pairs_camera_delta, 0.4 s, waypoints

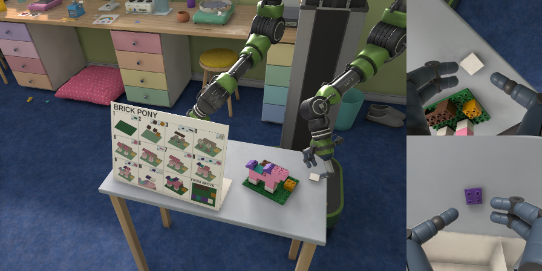R -14 28 1210, 5 76 65, 99 6 -15, 43, tips 0 -30 129, 12 30 130, -12 29 130. L 400 129 1076, 7 79 61, 32 56 -77, 43, tips 0 31 130, 12 -29 131, -12 -29 131. Base. Camera 848, -5 -76 -65

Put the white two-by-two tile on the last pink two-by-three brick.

R: position x=+0 y=+0 z=+0 grip=-1 thumb thumb_x=+0 thumb_y=+0 thumb_z=+0 index index_x=+0 index_y=+0 index_z=+0 middle middle_x=+0 middle_y=+0 middle_z=+0 | L: position x=+2 y=+26 z=+21 grip=-10 thumb thumb_x=+0 thumb_y=-6 thumb_z=+0 index index_x=+0 index_y=+5 index_z=+0 middle middle_x=+0 middle_y=+5 middle_z=+0 | base forward=+0 left=+0 turn_left=+0.0
